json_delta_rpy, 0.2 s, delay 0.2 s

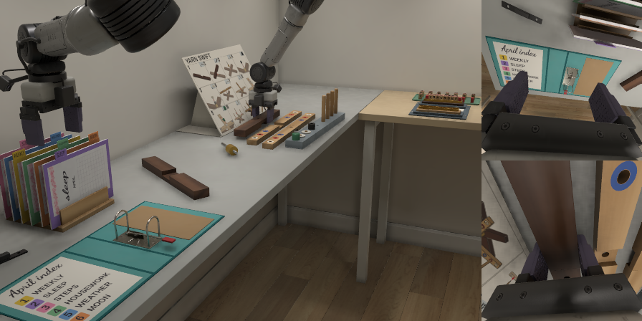R 337 -582 26, 0 -1 -100, -100 -2 0, 44. L 330 448 239, 0 0 -100, 0 -100 0, 94. Base. Camera -456 1215 518, 42 -85 -32, -90 -44 -2

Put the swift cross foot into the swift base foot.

{"right": {"position": {"x": -6.5, "y": 29.6, "z": 8.2}, "rotation": {"roll": 0.1, "pitch": 0.0, "yaw": 6.2}, "grip": 0.36}}
